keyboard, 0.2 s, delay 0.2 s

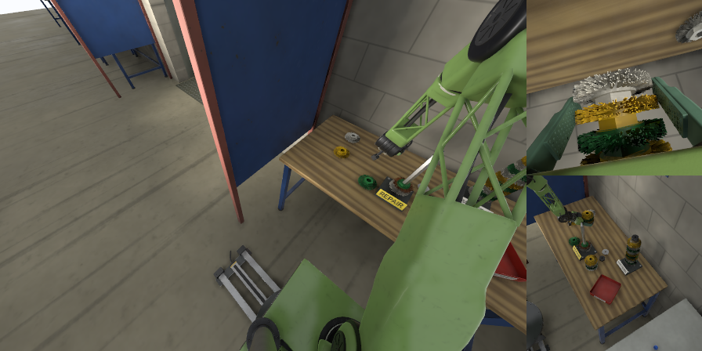R 660 653 665, 55 63 54, -70 0 71, 95. Base. Camera 801, 0 81 59, 100 0 0

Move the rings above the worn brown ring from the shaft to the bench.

> d2 f40 w15 x7
